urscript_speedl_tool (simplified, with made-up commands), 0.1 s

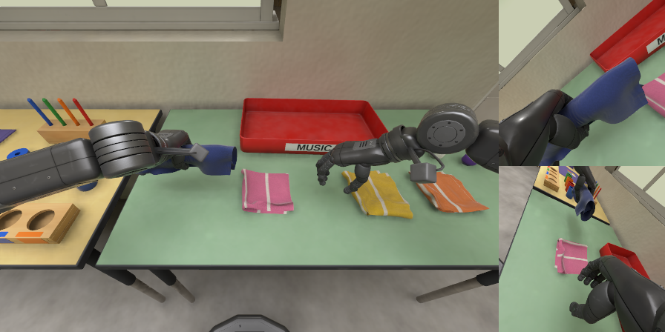R 208 389 297, -4 100 -3, -86 -2 50, 41, tips 15 19 125, 21 75 126, 4 75 125, -13 76 122, -28 78 110. L -161 376 353, 0 98 17, -5 17 -98, 2, tips 17 -42 121, 21 -59 124, 4 -59 123, -13 -59 122, -28 -71 109. Base. Head 0 40. Camera 512, 0 74 68, 100 0 0

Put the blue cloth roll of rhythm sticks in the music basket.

right: speedl(in_tool([0.000, 0.000, 0.000, 0.00, 0.00, 0.00]), a=5)
right: rq_move(145)
right: set_thumb([0.000, 0.000, 0.000])
right: set_index([0.000, 0.000, 0.000])
right: set_middle([0.000, 0.000, 0.000])
right: set_ring([0.000, 0.000, 0.000])
right: set_little([0.000, 0.000, 0.000])
left: speedl(in_tool([0.000, 0.000, 0.000, 0.00, 0.00, 0.00]), a=5)
left: rq_move(255)
left: set_thumb([0.000, 0.000, 0.000])
left: set_index([0.000, 0.000, 0.000])
left: set_middle([0.000, 0.000, 0.000])
left: set_ring([0.000, 0.000, 0.000])
left: set_little([0.000, 0.000, 0.000])
set_base([0.010, -0.019, 0.00])
set_head([0.00, 0.00])
